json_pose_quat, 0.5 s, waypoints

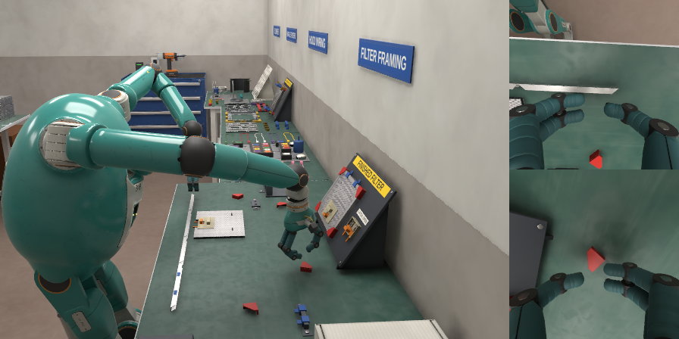R 619 -185 46, 13 6 -99, -89 -42 -15, 24, tips 0 -21 129, 12 20 130, -12 20 130. L 286 367 46, -1 0 -100, 0 100 0, 24, tips 0 21 130, 12 -20 130, -12 -20 130. Base. Camera 410 -1377 676, 6 95 -30, 100 -6 0
{"right": {"position": [0.619, -0.185, 0.046], "rotation": [0.064, -0.842, 0.534, -0.040], "gripper": 0.024, "thumb": [0.000, -0.021, 0.129], "index": [0.012, 0.020, 0.130], "middle": [-0.012, 0.020, 0.130]}, "left": {"position": [0.286, 0.367, 0.046], "rotation": [0.003, -0.002, -1.000, 0.000], "gripper": 0.024, "thumb": [0.000, 0.021, 0.130], "index": [0.012, -0.020, 0.130], "middle": [-0.012, -0.020, 0.130]}, "base": [0.000, 0.000, 0.000]}

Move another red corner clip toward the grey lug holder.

{"right": {"position": [0.626, -0.191, 0.010], "gripper": 0.025, "thumb": [0.000, -0.022, 0.128]}, "left": {"position": [0.286, 0.368, 0.046], "rotation": [0.003, -0.005, -1.000, 0.000]}}
